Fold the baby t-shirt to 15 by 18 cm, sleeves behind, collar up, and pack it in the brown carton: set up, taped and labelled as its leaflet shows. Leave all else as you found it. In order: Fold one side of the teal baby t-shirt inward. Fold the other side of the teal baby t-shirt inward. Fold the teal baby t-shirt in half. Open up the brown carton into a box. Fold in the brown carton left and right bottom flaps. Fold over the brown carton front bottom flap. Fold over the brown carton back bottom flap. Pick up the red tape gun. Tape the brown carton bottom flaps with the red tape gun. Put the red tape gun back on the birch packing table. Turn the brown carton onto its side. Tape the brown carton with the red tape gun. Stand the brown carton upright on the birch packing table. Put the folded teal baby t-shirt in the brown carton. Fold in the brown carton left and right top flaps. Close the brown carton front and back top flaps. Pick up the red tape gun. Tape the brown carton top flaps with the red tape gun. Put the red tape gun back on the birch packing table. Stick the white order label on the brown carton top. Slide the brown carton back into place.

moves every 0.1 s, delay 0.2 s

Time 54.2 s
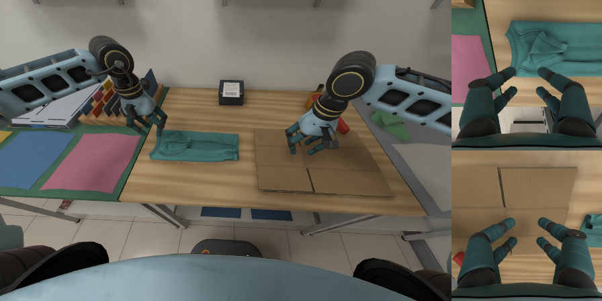C554 R559592321500600501400500505034t519475631i519525631m481525631r481475631e617542271 L439592341500600500600500494033t519524631i519475631m481475631r481524631e388541284 E503554

hold
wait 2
R500500499
R499500499
hold
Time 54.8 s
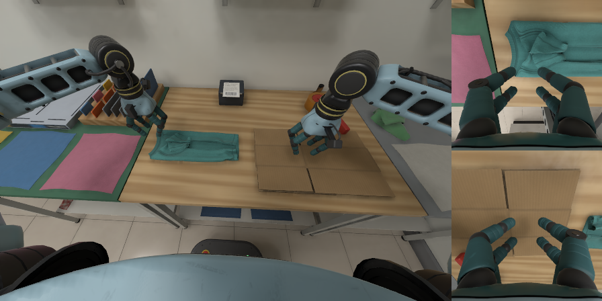C554 R560592321500600500400500505034t519475631i519525631m481525631r481475631e617542271 L439592341500600500600500494033t519524631i519475631m481475631r481524631e388541284 E503554

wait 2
L498504501i500502500m500501500r500499500
L496509504t500496499i500508498m500507498r500493498
L493517507t500500501i500502500m500501500r500499500
L491523509t500494499i500509498m500509498r500491498
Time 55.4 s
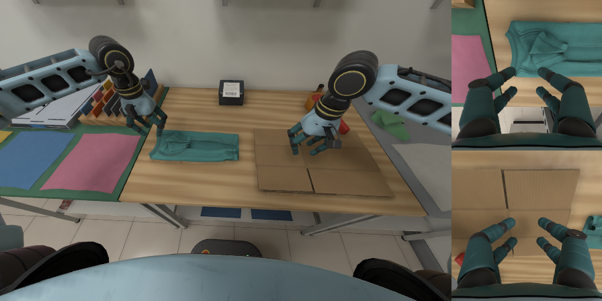C554 R559592321500600500400500505034t519475631i519525631m481525631r481475631e617542271 L439592341500600500600500494033t519524631i519476631m481476631r481524631e388541284 E503554

L491527509t500500501i500498501m500499501r500502501
L491528508m500498501
L493528506r500504501
L495528505t500501500
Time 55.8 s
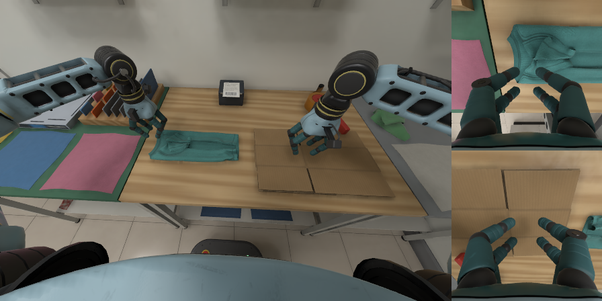C554 R559592321500600500400500505034t519475631i519525631m481525631r481475631e617542271 L437599344500600499600500494023t519521631i519482630m481481630r481519630e388543284 E503554

L497529503501499500500
L498529501
L499525500
L500520499
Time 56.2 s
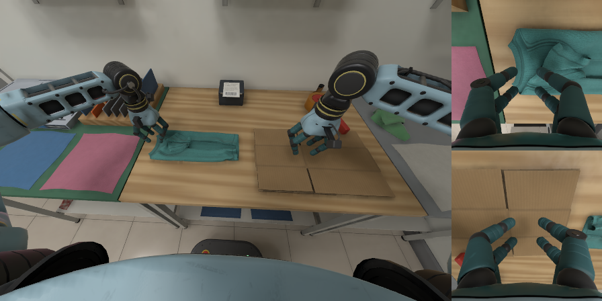C554 R559592321500600500400500505034t519475631i519525631m481525631r481475631e617542271 L435608346500600499600500494028t519522631i519478631m481478631r481522631e388546285 E503554

L500512499
hold
L500502499
hold
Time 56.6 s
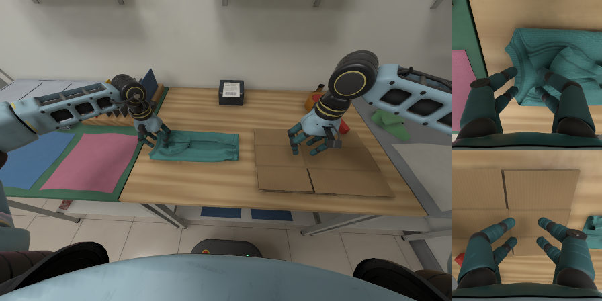C554 R559592321500600500400500505034t519475631i519525631m481525631r481475631e617542271 L435616346500600500600500495028t519522631i519478631m481478631r481522631e389548286 E503554

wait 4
L500500499
L500501499
L500502499
L500502499
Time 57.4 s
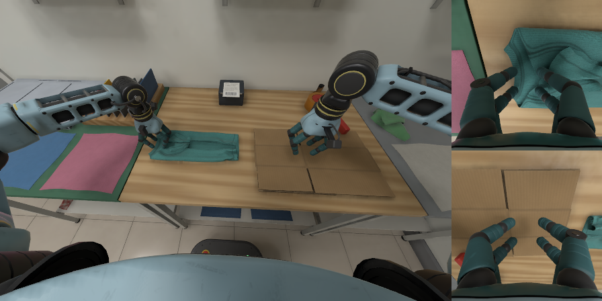C554 R559592321500600500400500505034t519475631i519525631m481525631r481475631e617542271 L435616346500600500600500495028t519522631i519478631m481478631r481522631e388549286 E503554

L500502499
hold
hold
hold
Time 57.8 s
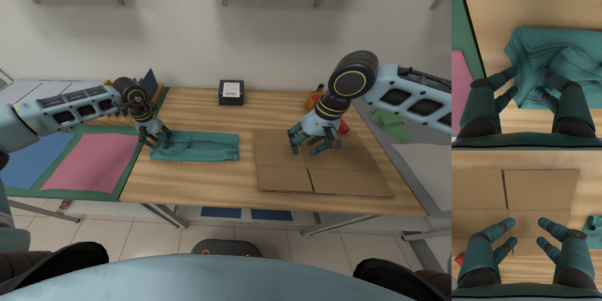C554 R559592321500600500400500505034t519475631i519525631m481525631r481475631e617542271 L435617346500600500600500495028t519522631i519478631m481478631r481522631e389549286 E503554

L500501499
hold
L500502499
hold
hold
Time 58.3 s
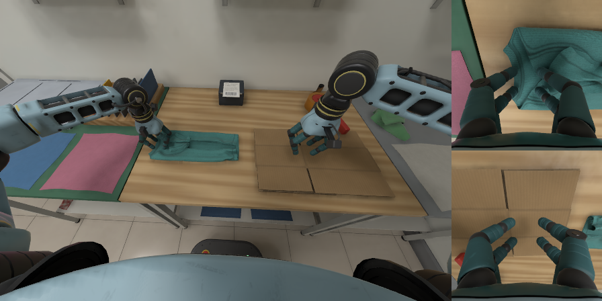C554 R559592321500600500400500505034t519475631i519525631m481525631r481475631e617542271 L435617346500600500600500495028t519522631i519478631m481478631r481522631e389549286 E503554

hold
hold
L500502499
hold
Lt500501500r500501501
L500503499
hold
Lr500502501
hold
hold
Lr500503501
Lt500502501
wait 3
Lt500496500i500506499m500505500r500496500
L501503499t500495500i500506500
L502503499t500495500m500505500r500496500
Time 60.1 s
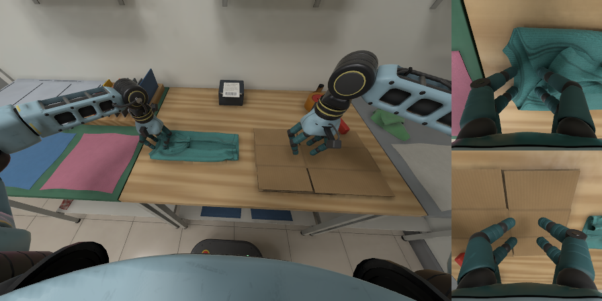C554 R559592321500600500400500505034t519475631i519525631m481525631r481475631e617542271 L435618346501600500600499495028t519522631i519478631m481478631r481522631e389549286 E503554

L502503499t500495500i500505500m500505500r500496500
L501503499t500495500i500505500m500505500r500496500
L501503499500500501500t500495500i500506500m500505500r500496501
L501503498t500495500i500505500m500505500r500496501
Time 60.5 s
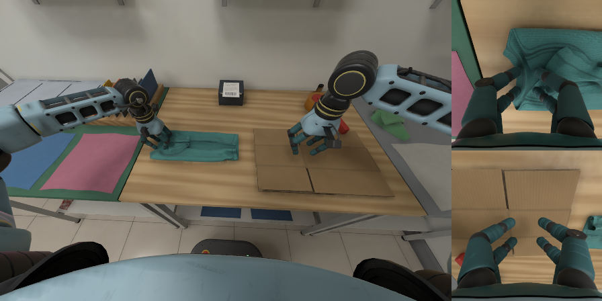C554 R559592321500600500400500505034t519475631i519525631m481525631r481475631e617542271 L435618346501600500600499495016t519517631i519485631m481483631r481517631e389549286 E503554

L502503498t500495500i500506500m500505500r500496500
Lt500495500i500506500m500505500r500495500
L502503499t500495500i500506500m500505500r500495500
Lt500495500i500506500m500505500
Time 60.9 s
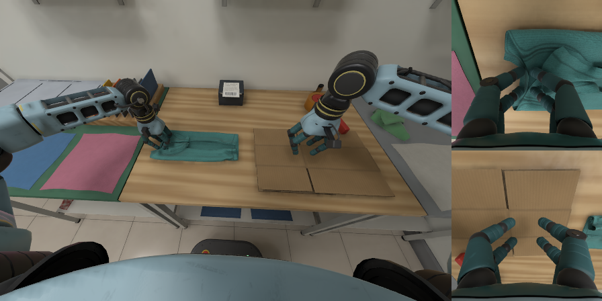C554 R559592321500600500400500505034t519475631i519525631m481525631r481475631e617542271 L436618346501600500600499495004t519511631i519491631m481489631r481513631e389549287 E503554

Lt500499500i500507499m500505500r500496500
L500504499i500503499m500506500r500496501
Lt500500499m500507499r500495500
Lt500498499i500506498m500504498r500498499
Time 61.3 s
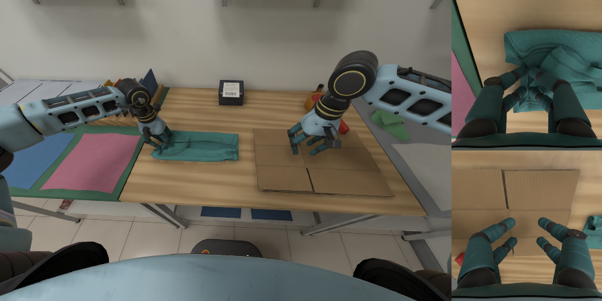C554 R559592321500600500400500505034t519475631i519525631m481525631r481475631e617542271 L437618346500600500600500495000t518509632i519493633m481493632r481510631e389549287 E503554

L499504499t500488495i500520490m500518490r500483492
L499503499t500478488i500533478m500532478r500470481
Lt500472483i500540468m500539469r500462472
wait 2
L500497499500500501500
L501494499500500502500
L503488499500501504500
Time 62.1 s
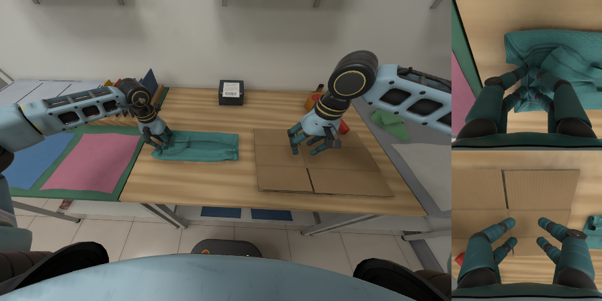C554 R559592321500600500400500505034t519475631i519525631m481525631r481475631e617542271 L437618346500600500600500495000t518509631i519494632m481493632r481509631e389549287 E503554

L505483499500501505500
L508478498500500506500
L512475498500500506500
L516474498500500507500
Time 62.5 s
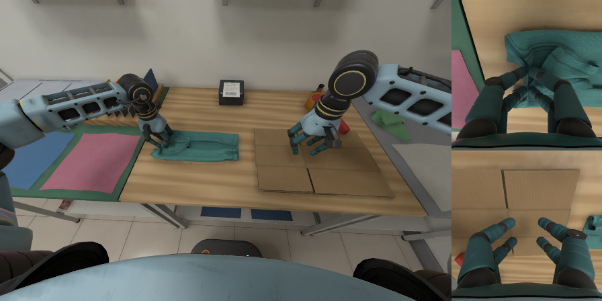C554 R559592321500600500400500505034t519475631i519525631m481525631r481475631e617542271 L438614346496600500600504494000t518509631i519494632m481493632r481509631e390548288 E503554

L518474498501500507500
L521476498501500508500
L522477498501500508500
L524479498500500508500
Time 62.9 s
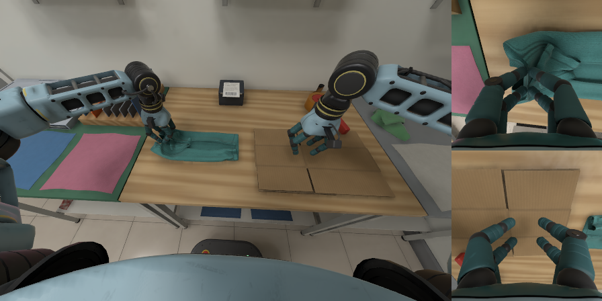C554 R559592321500600500400500505034t519475631i519525631m481525631r481475631e617542271 L443606345489599501599511494000t518509631i519494632m481493632r481509631e394545291 E503554

L526481498500500508500
L527483498500500508500
L529485497500500508500
L530487497500500508500
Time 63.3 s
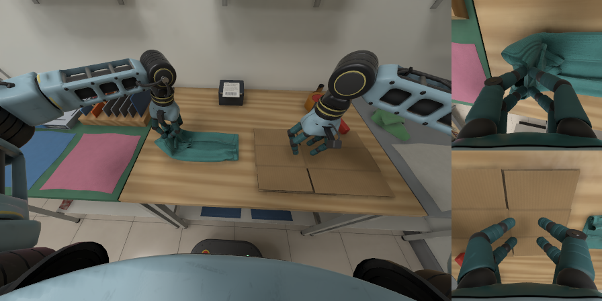C554 R559592321500600500400500505034t519475631i519525631m481525631r481475631e617542271 L450599345480598501598520495000t518509631i519494632m481493632r481509631e400542296 E503554

L531490497501500508500
L530493498501500508500
L529495498501500508500e536492514
L527497498500500507500e534490511
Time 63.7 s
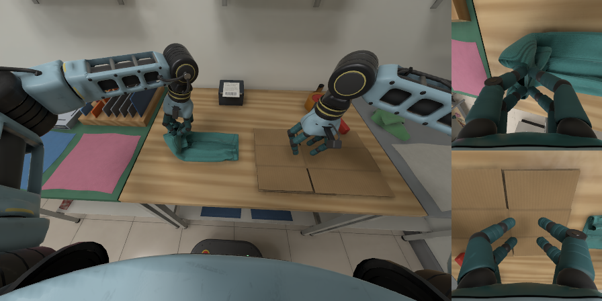C554 R559592321500600500400500505034t519475631i519525631m481525631r481475631e617542271 L460595344471596501596529495000t518509631i519494632m481493632r481509631e410539302 E503554

L524497497500500506500e532486508
L520498497501500505500e527489506
L516499498501500504500e522492504
L510499498e514498503
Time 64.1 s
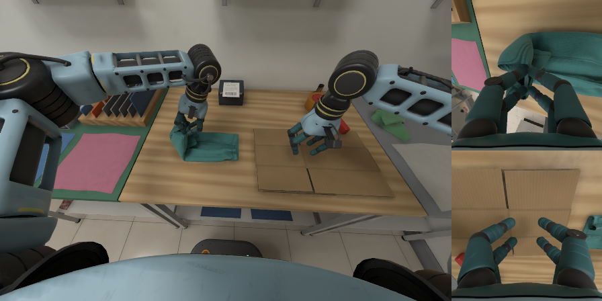C554 R559592321500600500400500505034t519475631i519525631m481525631r481475631e617542271 L469594344463593501593537495000t518509631i519494632m481493632r481509631e421536306 E503554

hold
hold
hold
hold
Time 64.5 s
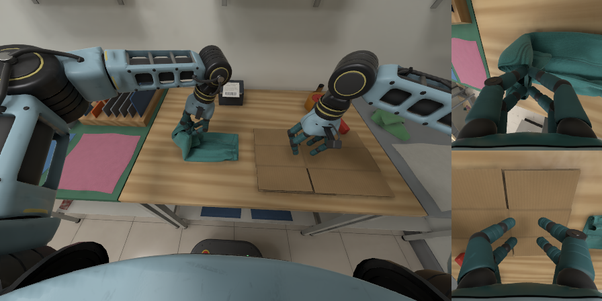C554 R559592321500600500400500505034t519475631i519525631m481525631r481475631e617542271 L472594344461592502592540495000t518509631i519494632m481493632r481509631e426534307 E503554

hold
L498500500
hold
hold
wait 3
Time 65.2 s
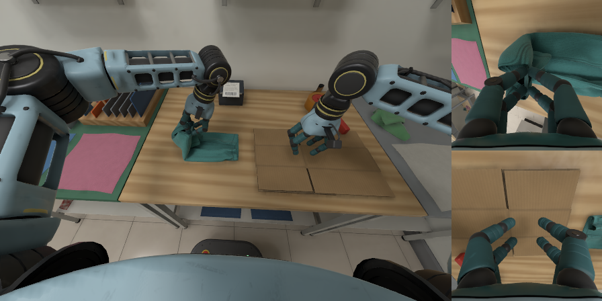C554 R559592321500600500400500505034t519475631i519525631m481525631r481475631e617542271 L472594344461592502592539495000t518509631i519494632m481493632r481509631e426534307 E503554

L504500498500500501500
L508501498500500502500
L515503498500500503500e521497503
L519504498500500504500e529493503
L523506498501500505500
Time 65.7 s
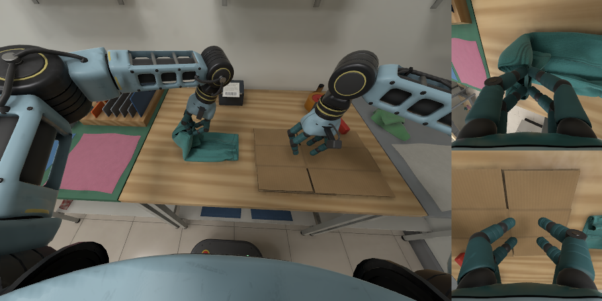C554 R559592321500600500400500505034t519475631i519525631m481525631r481475631e617542271 L473594344460591502591541495000t518509631i519494632m481493632r481509631e428534307 E503554

L525507497501500506500
L526509497501501506500
L525510497501501506500e538504501
L524511498501500506500e539502498
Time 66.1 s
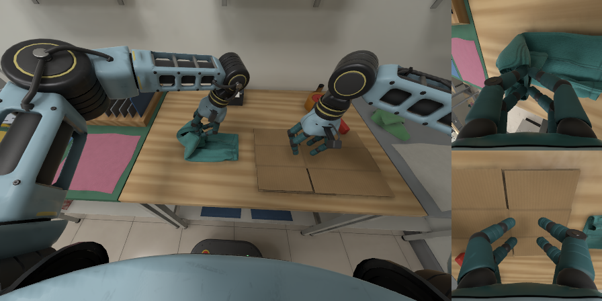C554 R559592321500600500400500505034t519475631i519525631m481525631r481475631e617542271 L481596343454589502589546495000t518509631i519494632m481493632r481509631e437533308 E503554

L524512498501500506500e539505497
L523513498501500506500e536510496
L522515497500500505500e535514496
L520518497500500505500
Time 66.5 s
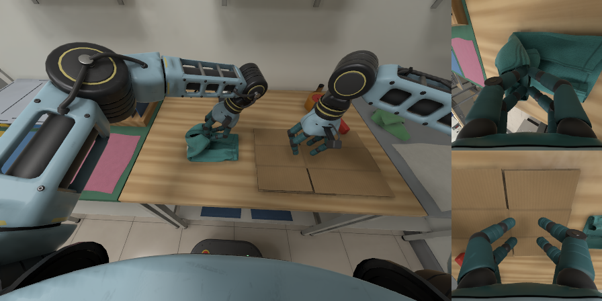C554 R559592321500600500400500505034t519475631i519525631m481525631r481475631e617542271 L489600343448585503585552495000t518509631i519494632m481493632r481509631e449534308 E503554

L519519498501500505500
L518520498501501505500
L516518498501501505500
L512516498501501504500
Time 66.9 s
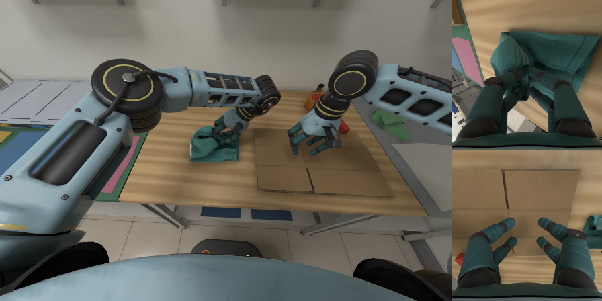C554 R559592321500600500400500505034t519475631i519525631m481525631r481475631e616542271 L495606343443582503582558496000t518509631i519494632m481493632r481509631e461539306 E503554

L509513498501500503500
hold
L502504498
hold
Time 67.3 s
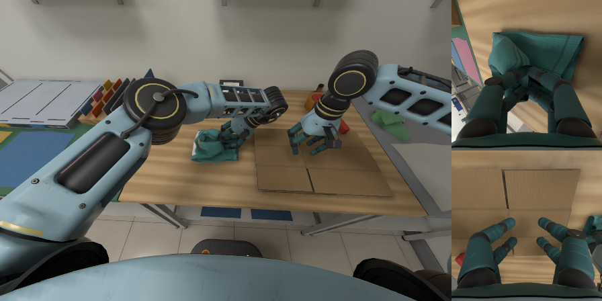C554 R559592321500600500400500505034t519475631i519525631m481525631r481475631e616542271 L499611342439579503579561496000t518509631i519494632m481493632r481509631e469545304 E503554

L499500499
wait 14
Lt500474484i500539469m500538470r500464474
Lt500483490i500528480m500527480r500474483
L500499499t500502498i500503495m500502495r500497496
Lt500515500i500483499m500483499r500515500
Lt500518501i500479500m500480500r500519501
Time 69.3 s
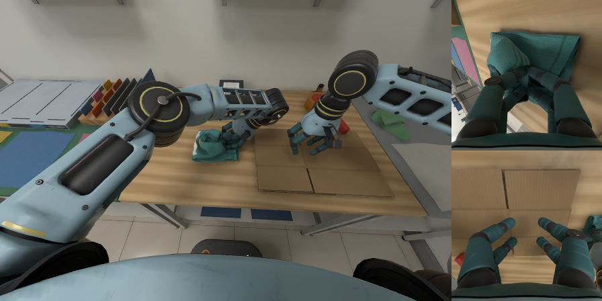C554 R559592321500600500400500505034t519475631i519525631m481525631r481475631e616542271 L500612342439579503579561496000t518509631i519494632m481493632r481509631e470546303 E503554

Lt500516502i500479501m500480501r500519502
Lt500506501i500489500m500490500r500509501
Lt500501500i500497500m500497500
hold
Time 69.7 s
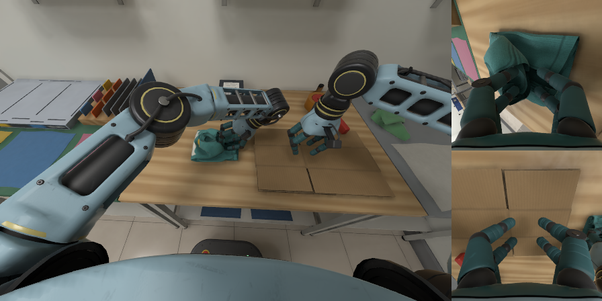C554 R559592321500600500400500505034t519475631i519525631m481525631r481475631e616542271 L500611342439579503579562496032t518525631i519477631m481476631r481523631e470546303 E503554

Lm500501500
hold
L500499499
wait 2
L500499498
hold
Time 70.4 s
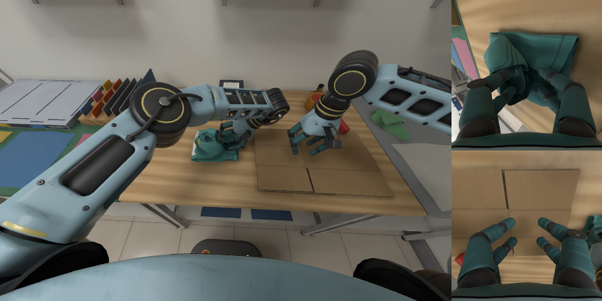C554 R559592321500600500400500505034t519475631i519525631m481525631r481475631e616542271 L501611342439579503579562496036t518526631i519474631m481474631r481527631e471546303 E503554

L500499498
L500499499
L501499499
hold
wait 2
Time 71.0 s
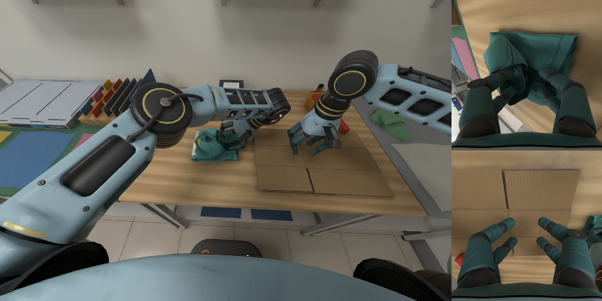C554 R559592321500600500400500505034t519475631i519525631m481525631r481475631e616542271 L501611342439579503579562496036t518526631i519474631m481474631r481527631e471546303 E503554

L499499499
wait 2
L502500498500500498500
L506500498499500495500
L509500498499500493500
L511500498499500491500
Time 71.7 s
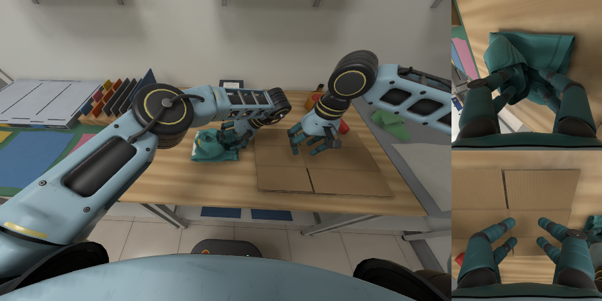C554 R559592321500600500400500505034t519475631i519525631m481525631r481475631e616542271 L502611342439579503579561496036t518526631i519474631m481474631r481527631e472546302 E503554

L513499498500500489500
L515499498500500487500
L518498498500500486500
L519497498499500485500
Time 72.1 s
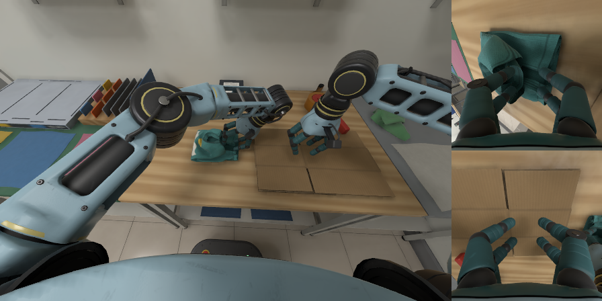C554 R559592321500600500400500505034t519475631i519525631m481525631r481475631e616542271 L506612342446584503584554495036t518526631i519474631m481474631r481527631e471546303 E503554

L520496498499500483500
L519493498499500482500
L514483498499500482500
L509472498499500483500e474489508
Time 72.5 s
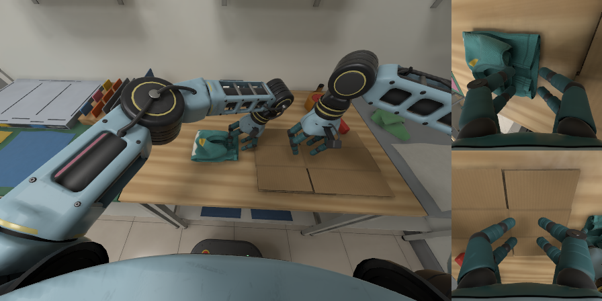C554 R559592321500600500400500505034t519475631i519525631m481525631r481475631e616542271 L512611341460592502592540495036t518526631i519474631m481474631r481527631e468544304 E503554

L504465498499500484500e470485507
L499465499500500486500e470486506
L492471498500500489500
L483478498499500492500
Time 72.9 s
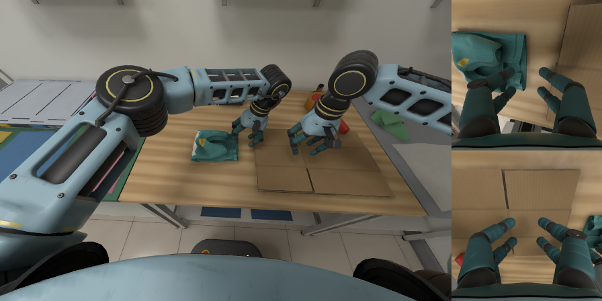C554 R559592321500600500400500505034t519475631i519525631m481525631r481475631e616542271 L517604341479598501598521494036t518526631i519474631m481474631r481527631e460540306 E503554

L473483497499500494500
L463486496499500495500
L455488496499500495500
L449490496499500495500
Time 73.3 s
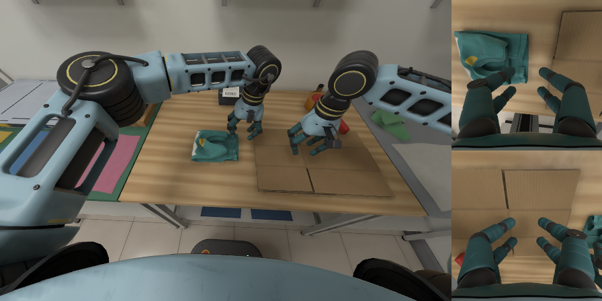C554 R559592321500600500400500505034t519475631i519525631m481525631r481475631e616542271 L513596341490599501599510494036t518526631i519474631m481474631r481527631e449536308 E503554

L447493496499500495500
L446494497499500496500
L449496498499500496500
L451498499
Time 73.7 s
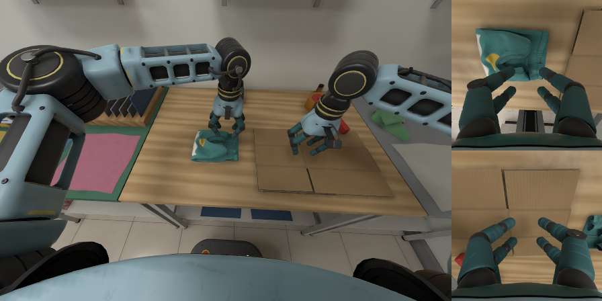C554 R559592321500600500400500505034t519475631i519525631m481525631r481475631e617542271 L499593340496600501600504494036t518526631i519474631m481474631r481527631e431535308 E503554

L454500500
L456501501500500500500
L458502501
L459503501
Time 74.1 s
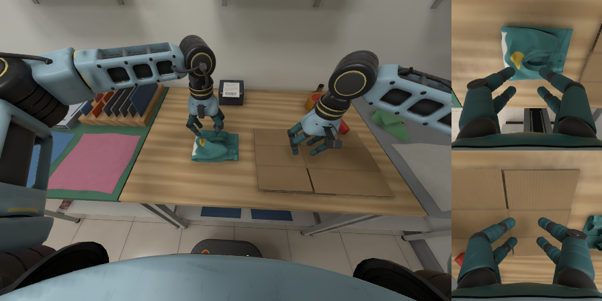C554 R559592321500600500400500505034t519475631i519525631m481525631r481475631e617542271 L483592340500600500600500494036t518526631i519474631m481474631r481527631e415535304 E503554

L460504501e474502485
L462505500
L466506501
L469506500
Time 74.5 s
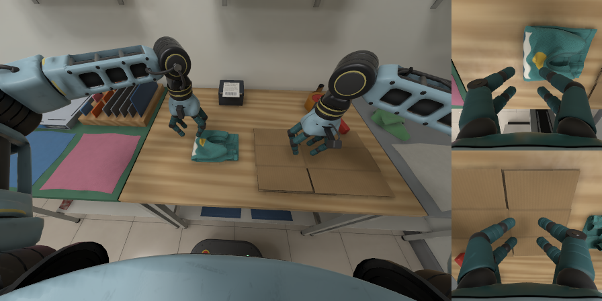C554 R559592321500600500400500505034t519475631i519525631m481525631r481475631e617542271 L470593341500600500600500494036t518526631i519474631m481474631r481527631e405537299 E503554

L473506501
L475506500
L479506500
L482505499
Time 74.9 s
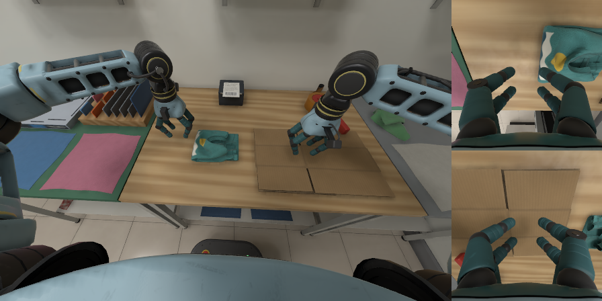C554 R559592321500600500400500505034t519475631i519525631m481525631r481475631e617542271 L459595341500600500600500494036t518526631i519474631m481474631r481527631e399538294 E503554

L488503499500500500500
hold
hold
hold
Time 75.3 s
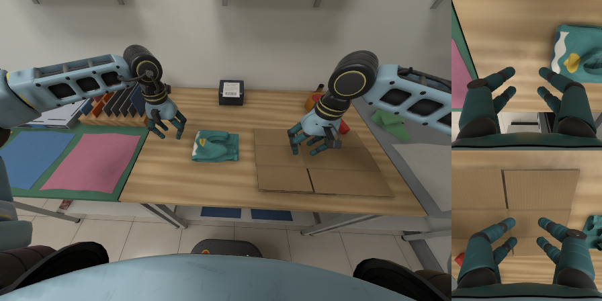C554 R559592321500600500400500505034t519475631i519525631m481525631r481475631e617542271 L453597341500600500600500494036t518526631i519474631m481474631r481527631e395539291 E503554

hold
hold
hold
L501499499
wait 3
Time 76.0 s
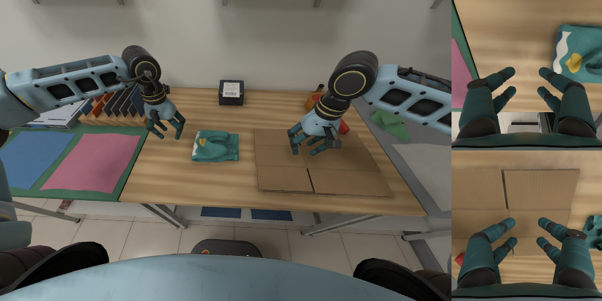C554 R559592321500600500400500505034t519475631i519525631m481525631r481475631e617542271 L453597341500600500600500494036t518526631i519474631m481474631r481527631e395539291 E503554

hold
L501500499501497500500t500490500i500505500m500510500r500489500
L502500500502494501500
L503500500503490501500t500495500i500505500m500505500r500495500
L505499500503488502500t500497500i500505500m500504500r500496500
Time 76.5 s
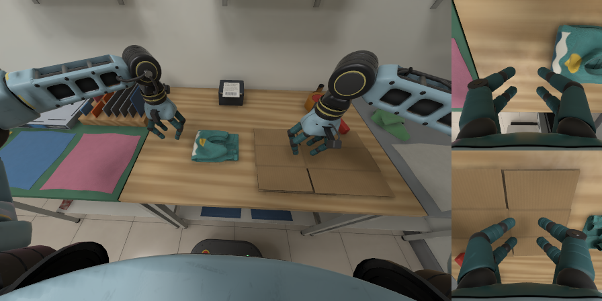C554 R559592321500600500400500505034t519475631i519525631m481525631r481475631e617542271 L453597342500600500600500495030t518522631i519476631m481478631r481522631e395539291 E503554

L506499500504486502500i500505500
L507500500504484502500t500497499i500503499m500504499r500495499
L507500500505481503500t500492497i500510496m500512496r500488496
L508501500506479503500t500499500i500502500m500501500r500499500
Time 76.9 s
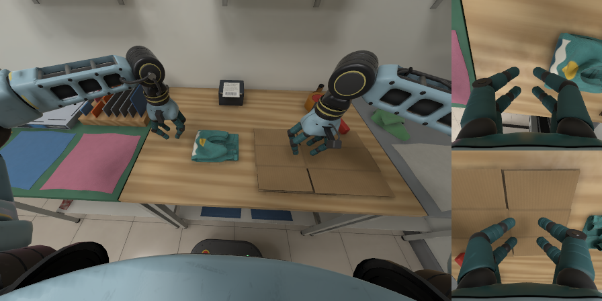C554 R559592321500600500400500505034t519475631i519525631m481525631r481475631e617542271 L454597342497600504600502509019t518517631i519482631m481483631r481517631e396539292 E503554

L509501500507478503500m500498501r500502501e509493506
L510501500507477503500t500504502
L510501500507477503500
L510501500506477503500t500501500r500502500
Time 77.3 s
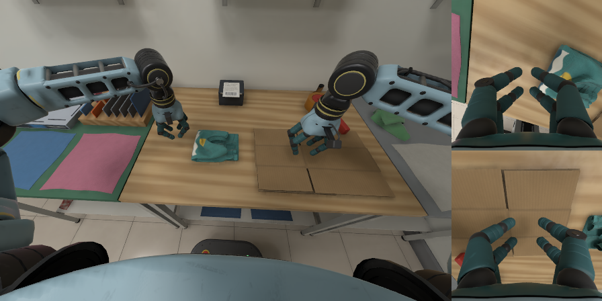C554 R559592321500600500400500505034t519475631i519525631m481525631r481475631e617542271 L457597342493599509595504532014t518515631i519485630m481486631r481514631e398538293 E503554

L510502500506477503500
L510503500506476503500
L510503500507476504500
L511503500507476504500
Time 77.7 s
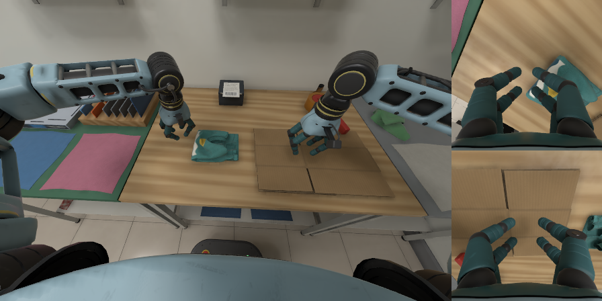C554 R559592321500600500400500505034t519475631i519525631m481525631r481475631e617542271 L460598343486598513583504556016t518516631i519484631m481484631r481516631e402536296 E503554

L511502500507477504500
L511502500506477503500
L511503501505477502500
L511503501504476502500
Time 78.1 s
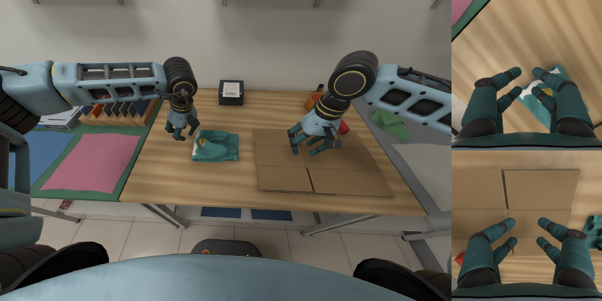C554 R559592321500600500400500505034t519475631i519525631m481525631r481475631e617542271 L463599343478596516565502576016t518516631i519484631m481484631r481516631e407535299 E503554

L512504501502476501500
L512504500501476501500
L512506500501476500500
L512507500501477500500
